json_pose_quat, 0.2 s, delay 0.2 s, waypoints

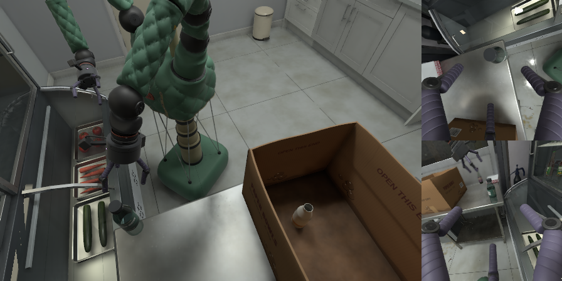R 425 -70 264, 57 80 -17, 81 -50 32, 102. L 630 348 293, 43 -6 -90, -42 -90 -14, 102. Camera 733 749 852, -50 -37 -78, -55 83 -5
{"right": {"position": [0.425, -0.070, 0.264], "rotation": [0.199, -0.614, -0.458, -0.612], "gripper": 0.102}, "left": {"position": [0.630, 0.348, 0.293], "rotation": [0.020, -0.949, 0.226, -0.221], "gripper": 0.102}}

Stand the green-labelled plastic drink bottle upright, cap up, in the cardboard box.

{"right": {"position": [0.424, -0.071, 0.264], "rotation": [0.199, -0.613, -0.458, -0.612]}, "left": {"position": [0.671, 0.340, 0.255], "rotation": [0.058, -0.955, 0.216, -0.196]}}
